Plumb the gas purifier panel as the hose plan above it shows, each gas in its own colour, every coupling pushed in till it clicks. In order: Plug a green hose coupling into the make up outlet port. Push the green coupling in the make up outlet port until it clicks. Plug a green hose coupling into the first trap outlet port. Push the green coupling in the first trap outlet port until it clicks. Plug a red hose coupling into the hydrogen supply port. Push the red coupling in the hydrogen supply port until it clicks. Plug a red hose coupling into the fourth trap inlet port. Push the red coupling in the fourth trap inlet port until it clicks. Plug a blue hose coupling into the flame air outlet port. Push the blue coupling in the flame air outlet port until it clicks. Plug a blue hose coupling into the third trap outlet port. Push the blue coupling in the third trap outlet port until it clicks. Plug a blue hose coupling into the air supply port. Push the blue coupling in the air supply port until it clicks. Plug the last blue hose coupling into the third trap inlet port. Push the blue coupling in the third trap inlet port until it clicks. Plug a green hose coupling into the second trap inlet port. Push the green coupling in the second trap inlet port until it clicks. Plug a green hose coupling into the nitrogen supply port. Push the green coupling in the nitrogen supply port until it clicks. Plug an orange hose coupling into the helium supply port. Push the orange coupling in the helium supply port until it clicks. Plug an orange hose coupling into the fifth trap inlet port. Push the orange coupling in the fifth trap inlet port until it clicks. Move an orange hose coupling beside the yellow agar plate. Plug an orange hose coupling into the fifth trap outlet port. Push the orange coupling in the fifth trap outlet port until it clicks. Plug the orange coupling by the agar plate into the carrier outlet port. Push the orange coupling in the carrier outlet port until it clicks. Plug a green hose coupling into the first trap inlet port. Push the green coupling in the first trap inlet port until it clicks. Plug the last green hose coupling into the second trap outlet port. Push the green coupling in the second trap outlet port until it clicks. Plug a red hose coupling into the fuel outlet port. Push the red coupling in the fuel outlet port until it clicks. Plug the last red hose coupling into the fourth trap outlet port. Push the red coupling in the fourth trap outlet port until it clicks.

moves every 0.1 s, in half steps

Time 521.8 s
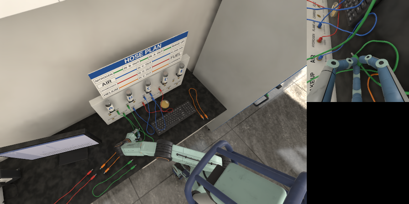C562 R467793333535566566469575441008t500490643i512504645m486503645e516704282

R500474500
R500490500
hold
hold
hold
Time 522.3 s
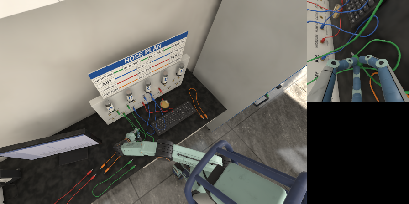C562 R467790333535566566469575441008t500490643i512505645m486503645e517701282

hold
hold
R500496500
R500476496t500504498i487495493m514496493
R498454488i486494492m515496492
R492436468500498500500
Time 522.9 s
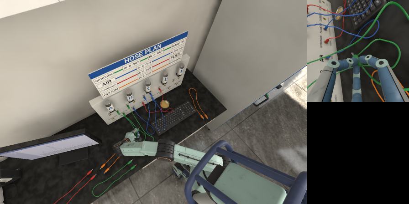C562 R467783331535566566469575441005t500492642i511503644m488502644e518698281

R482430452500492500500t500504498
R476446456502482500500i487497494
R472470470502470500500
R474486486500472498500
Ri487497493
